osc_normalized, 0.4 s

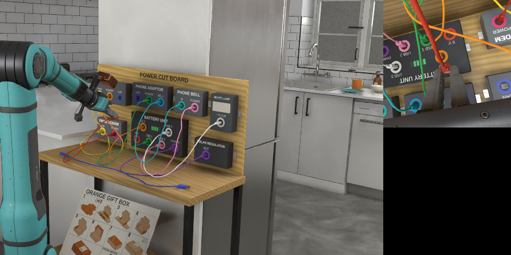R 595 352 187, 84 8 -54, -10 100 0, 10. Camera -526 -1259 545, 68 70 -20, 72 -69 4

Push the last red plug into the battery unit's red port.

[0.294, 0.068, -0.474, 0.006, 0.033, 0.044, 0.99]
